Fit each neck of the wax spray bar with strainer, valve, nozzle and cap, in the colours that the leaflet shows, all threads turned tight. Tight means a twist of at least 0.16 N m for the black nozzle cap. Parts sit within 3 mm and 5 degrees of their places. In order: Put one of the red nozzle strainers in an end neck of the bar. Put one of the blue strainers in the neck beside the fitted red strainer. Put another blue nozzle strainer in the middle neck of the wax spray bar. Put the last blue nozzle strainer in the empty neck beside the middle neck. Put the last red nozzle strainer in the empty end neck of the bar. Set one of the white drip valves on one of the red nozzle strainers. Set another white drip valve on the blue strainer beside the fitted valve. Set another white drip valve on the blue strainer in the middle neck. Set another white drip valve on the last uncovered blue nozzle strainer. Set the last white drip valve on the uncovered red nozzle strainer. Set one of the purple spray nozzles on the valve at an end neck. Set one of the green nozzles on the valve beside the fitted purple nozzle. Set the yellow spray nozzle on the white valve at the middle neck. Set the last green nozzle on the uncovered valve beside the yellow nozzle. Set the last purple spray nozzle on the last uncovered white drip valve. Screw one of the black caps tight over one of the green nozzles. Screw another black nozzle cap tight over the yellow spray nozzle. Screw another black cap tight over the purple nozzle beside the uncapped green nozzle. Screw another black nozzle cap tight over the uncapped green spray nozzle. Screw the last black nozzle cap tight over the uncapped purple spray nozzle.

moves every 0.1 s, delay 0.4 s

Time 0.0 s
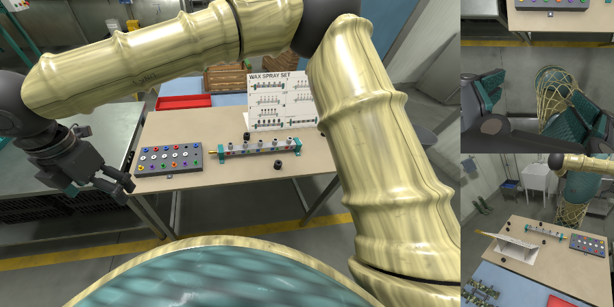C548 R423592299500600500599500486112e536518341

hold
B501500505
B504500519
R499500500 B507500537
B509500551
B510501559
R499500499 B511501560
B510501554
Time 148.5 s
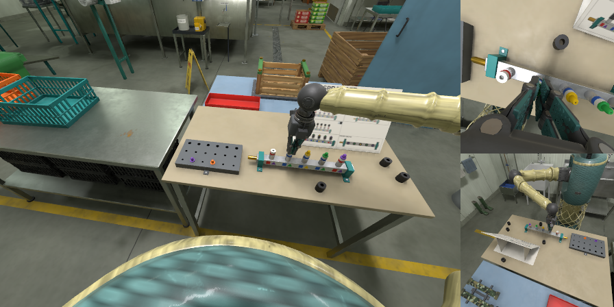C548 R561633375500600500599500486006e656553303

hold
hold
hold
hold
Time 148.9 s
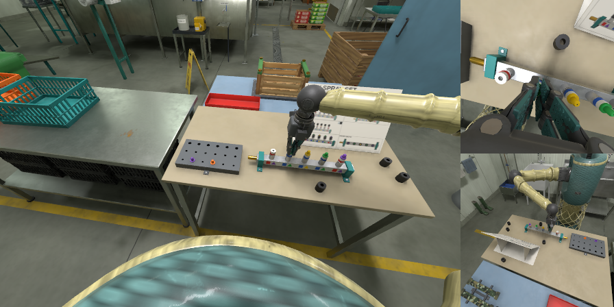C548 R561634376500600500599500486006e656554303

hold
R499500500500500500522
hold
hold
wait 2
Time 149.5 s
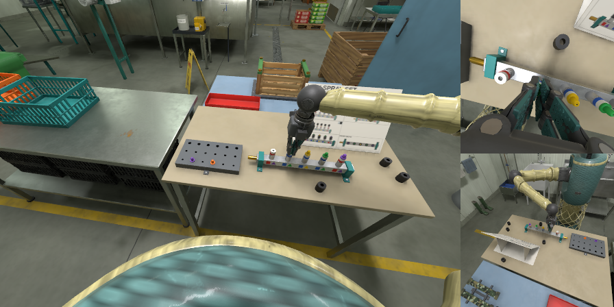C548 R561634375500600500599500486012e656554303

hold
R500490500
R496482500
R477485500
R457493500
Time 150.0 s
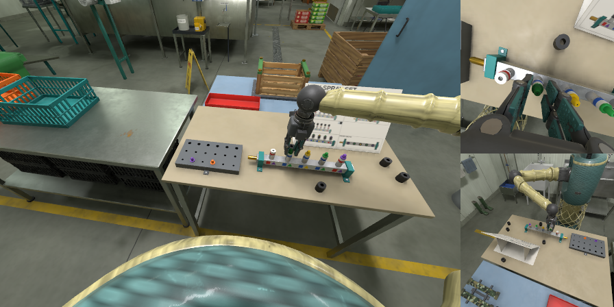C548 R561634375500600500599500486028e656554303

R447499502
R446502502e467497535
R447504501e466500534
R448505501e465500532
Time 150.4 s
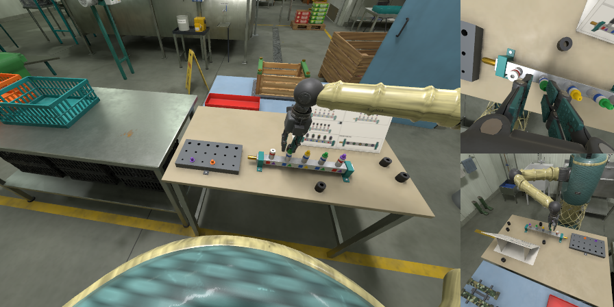C548 R551628376500600500599500486028e651549309

R447506501e461500532
R446506501e459501531
R447506501
R447507501
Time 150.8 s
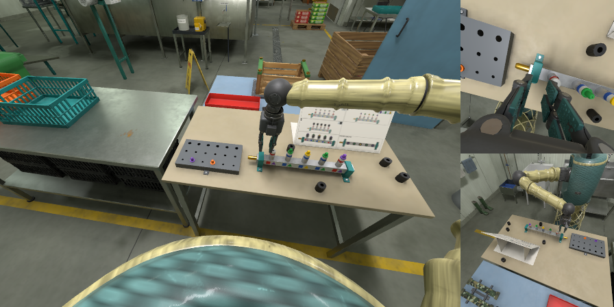C548 R528630376500600500599500486028e635548324

R447507501
R447507501
R448508501e454506522
R448508501e453508520
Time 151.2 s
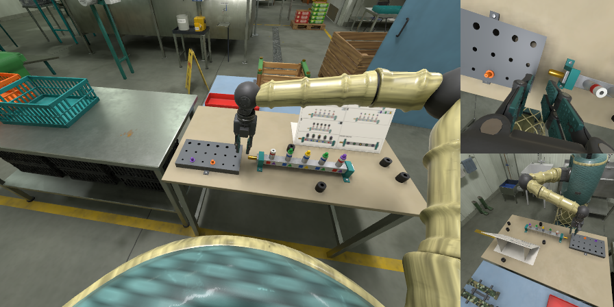C548 R504633376500600500599500486028e616548337

R448509502e452508518
R448510501e452509516
R450510501e454508513
R454511501e458508510
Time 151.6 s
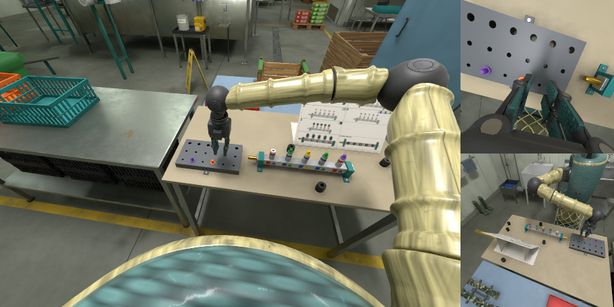C548 R480636376500600500599500486028e595550347

R466510501e467508507
R479509501e480507504
R491505501e490504502
R498501500500500500500e497503501
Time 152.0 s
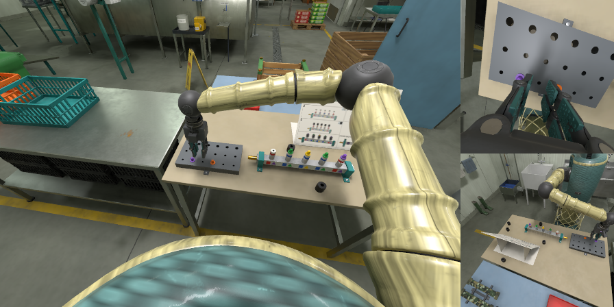C548 R458641376500600500599500486028e574554353

hold
hold
hold
hold
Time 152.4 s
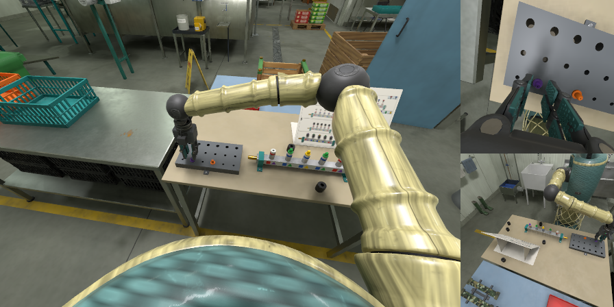C548 R452643376500600500599500486028e568556354

hold
R501500500
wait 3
R500508500
R500515500
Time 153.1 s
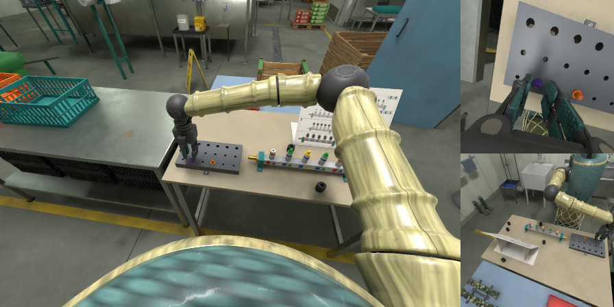C548 R453643376500600500599500486028e569556354

R500517500
R500515500
R500509500
hold
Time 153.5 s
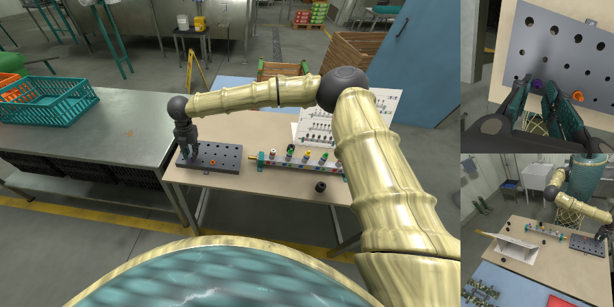C548 R453647376500600500599500486028e568558354

hold
R500499499500500500472
hold
hold
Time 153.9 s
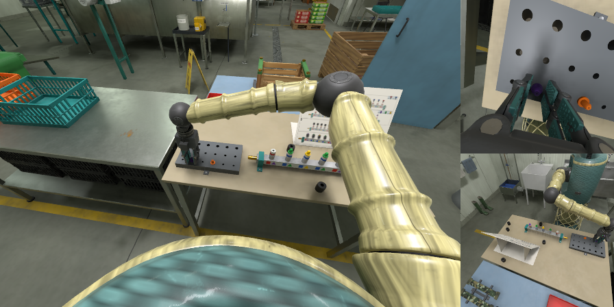C548 R453651376500600500599500486028e568560355

hold
hold
hold
hold
hold
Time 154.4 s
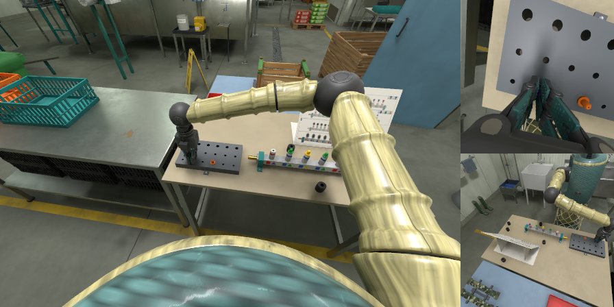C548 R453651376500600500599500486006e568560355

R500493500
R503486500
R518482500
R535482500
R546483500
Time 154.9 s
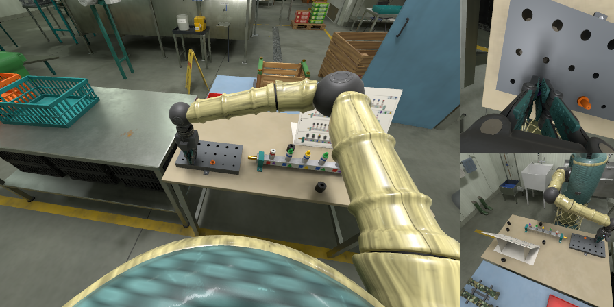C548 R453651376500600500599500486006e568560354

R550486500
R549488500
R549489499
R550489499
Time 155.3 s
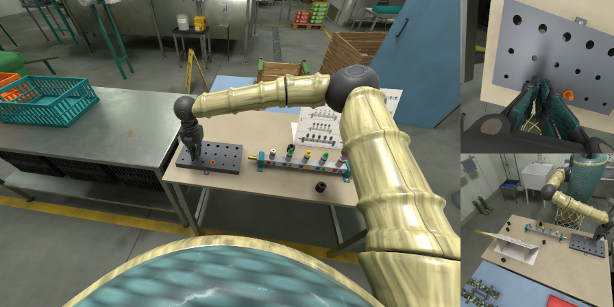C548 R463643377499600500599501486006e582554351

R550489500e545495480
R550490500e544499479
R549491500
R549491500
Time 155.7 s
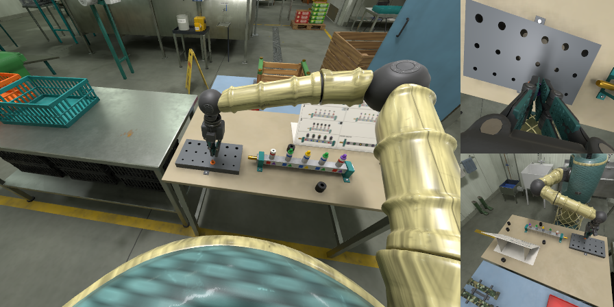C548 R485637377499600500599501486006e602550344

R550491500
R550492500
R549493499
R547495500
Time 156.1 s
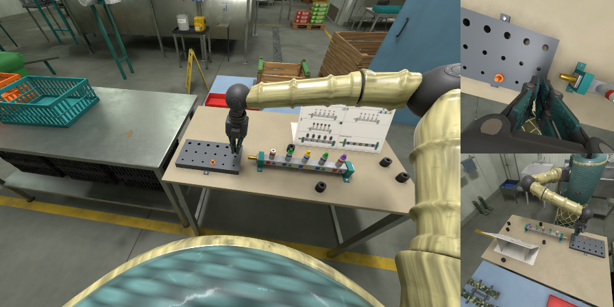C548 R508633377499600500599501486006e621549334

R544496500e532505473
R533500500e523506480
R521503500
R509502500
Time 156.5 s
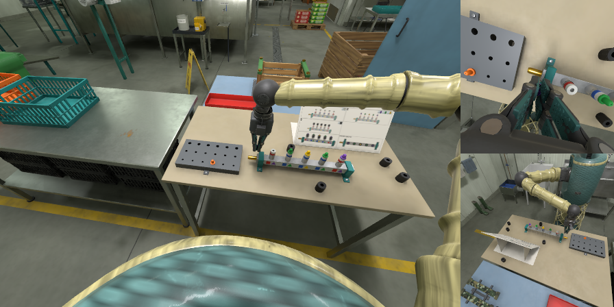C548 R530630377499600500599500486006e638548321

hold
hold
hold
hold
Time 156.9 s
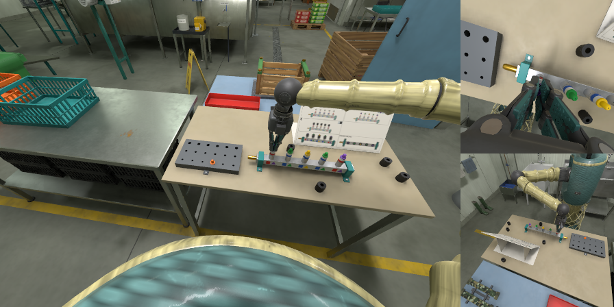C548 R543630378500600499599500486006e645550315

R500501500
R500503501
R500505501
R499505500
R499504500501500500500
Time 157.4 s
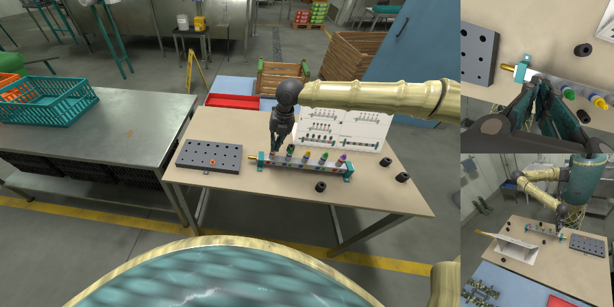C548 R543630377500600499599500486006e645549315

R499504500
R500504500
R500505500
hold
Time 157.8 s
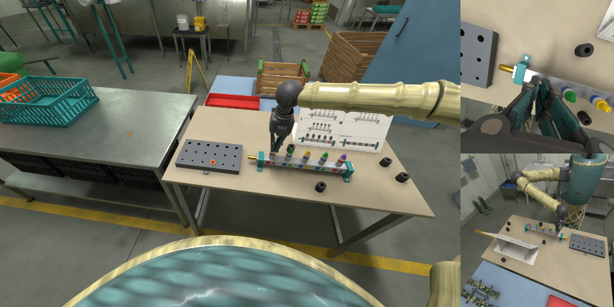C548 R543632378500600500599500486006e645550316

R500500500
hold
hold
hold
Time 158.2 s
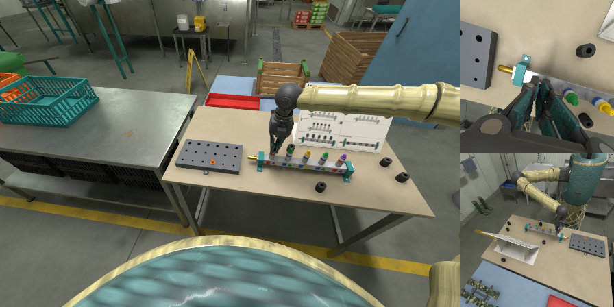C548 R543633378500600500599500486006e645551316

hold
hold
R499500500500500500522
hold
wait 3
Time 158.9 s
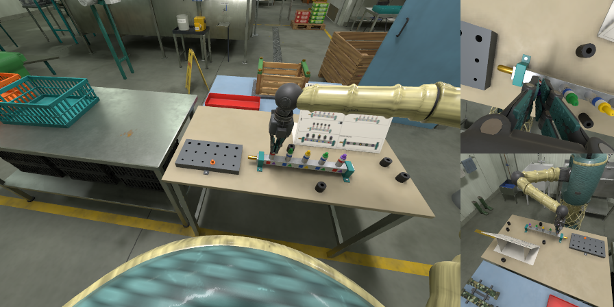C548 R543633378500600500599500486006e645551316

hold
R500490499
R502481501500500500524
R512476509
R524480518
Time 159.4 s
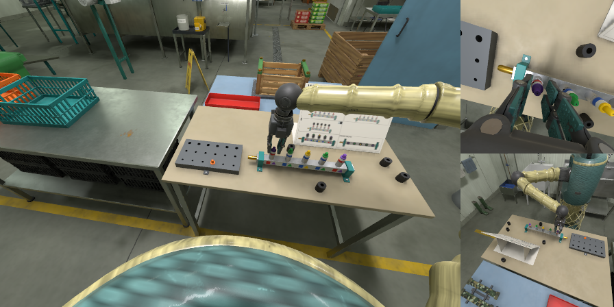C548 R543634378500600500599500486028e645551316

R533495525
R537512528
R537523528
R534528526
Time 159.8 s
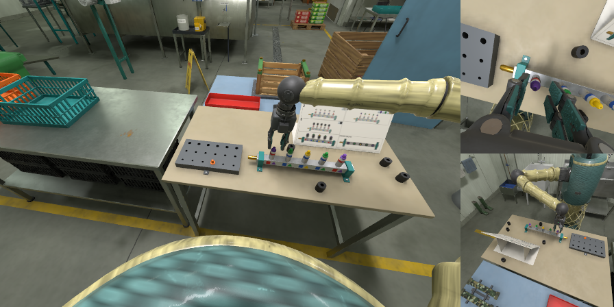C548 R547626381500600500599500486053e647547313

R529532522
R524533519e503519501
R515529512e502519502
R507522505e501511501
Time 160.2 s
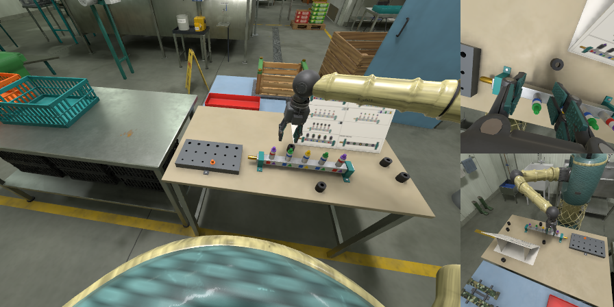C548 R563631393500600500599500486052e650553311

R502511501
hold
R499499500
hold
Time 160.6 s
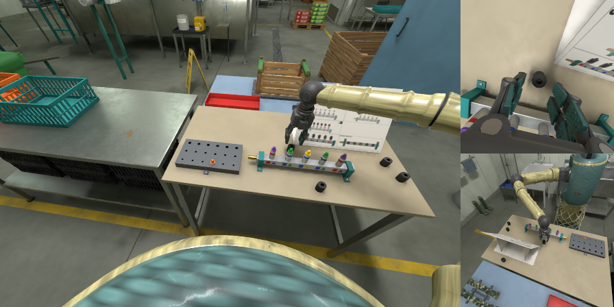C548 R572645400500600499599500486052e651560311

hold
hold
hold
R498499500
hold
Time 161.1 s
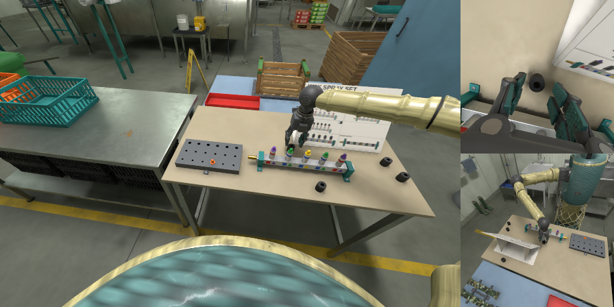C548 R572646400500600500599500486052e651559311

R499500500
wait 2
R500508500
R500515500
R499519500
R499518500
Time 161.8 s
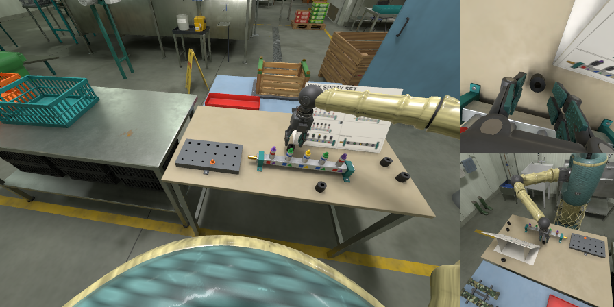C548 R572646400500600500599500486052e651559312

R499516500
R500513500
R500507500
R499502500
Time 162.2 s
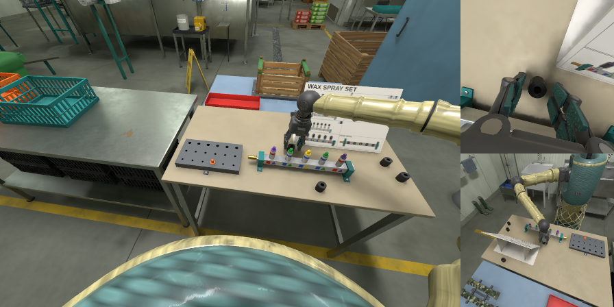C548 R572654400500600500599500486052e650563313

hold
R499499500500500500468
R500499500
hold
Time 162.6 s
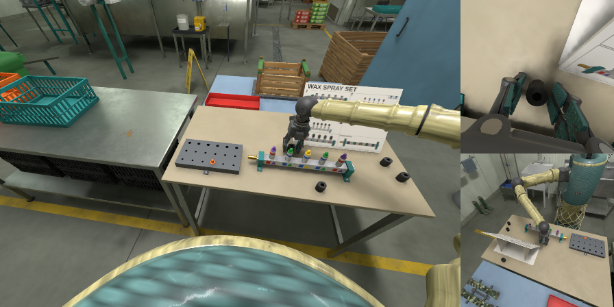C548 R572657400500600500599500486052e650564313

hold
hold
hold
hold
